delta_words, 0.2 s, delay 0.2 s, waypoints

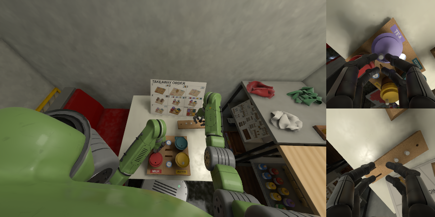R 275 719 386, 0 100 -2, -84 1 55, 23, tips 18 -20 147, 18 20 146, -18 19 147, -18 -20 147. L -31 680 198, 0 100 0, 67 0 74, 14, tips 19 17 147, 18 -14 146, -18 -9 146, -18 9 146. Base. Camera 813, 0 82 58, 100 0 0

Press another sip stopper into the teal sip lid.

R left 42 down 23 away 37 tipaway 1 open 1i500500500m500500499r500501499 L left 8 up 22 away 127 tipaway 0 open 5t500501500i500497500m500491501r500508501 B500500500
